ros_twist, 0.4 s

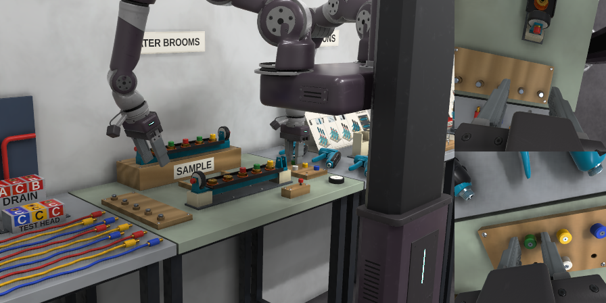R 468 -341 834, 0 -1 -100, -100 0 0, 32. L 385 308 959, -4 -38 -93, -100 -2 5, 60. Base. Camera -739 1107 1298, 71 -66 -23, -68 -73 0

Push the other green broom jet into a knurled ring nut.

right_twist: {linear: {x: 0.000, y: 0.000, z: -0.007}, angular: {x: 0.00, y: 0.00, z: 0.00}}
right_gripper: {position: 0.032}
left_twist: {linear: {x: 0.000, y: 0.000, z: 0.000}, angular: {x: 0.00, y: 0.00, z: 0.00}}
left_gripper: {position: 0.060}
cmd_vel: {linear: {x: 0.000, y: 0.000}, angular: {z: 0.000}}
